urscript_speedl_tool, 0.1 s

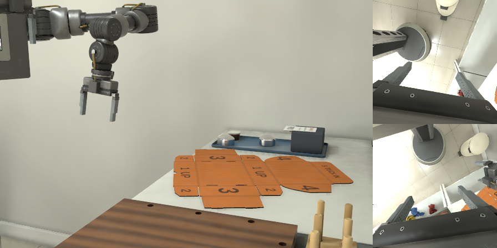R -497 3 1217, 0 100 0, 65 0 76, 110. L -300 251 1382, -14 99 -2, 91 12 -39, 110. Base. Camera 410, 0 20 98, 100 0 0

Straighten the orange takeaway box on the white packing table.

speedl(in_tool([0.000, 0.000, 0.000, 0.00, 0.00, 0.00]), a=5) # right
rq_move(0) # right
speedl(in_tool([0.002, 0.008, -0.036, -0.26, 0.25, 0.06]), a=5) # left
rq_move(0) # left
set_base([0.000, 0.000, 0.00])
